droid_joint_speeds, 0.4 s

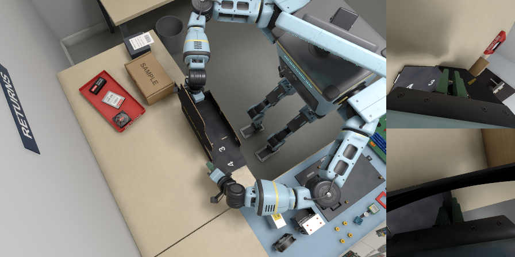R joints 120 42 -106 104 83 -74 66, 517 -212 867, 10 -2 -99, -5 -100 2, 9. L joints 95 34 -76 69 121 -61 41, 609 108 881, 0 -78 -62, 38 -58 72, 12. Torso joints 411. Base. Camera 789 270 1958, -18 -31 -94, -87 50 0

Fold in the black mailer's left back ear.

[0.00, 0.00, 0.00, 0.00, 0.00, 0.00, 0.00, 1.00, -0.17, 0.29, -0.09, 0.85, -0.67, 0.62, -0.21, 0.89, 0.000, 0.000, 0.000, 0.000]
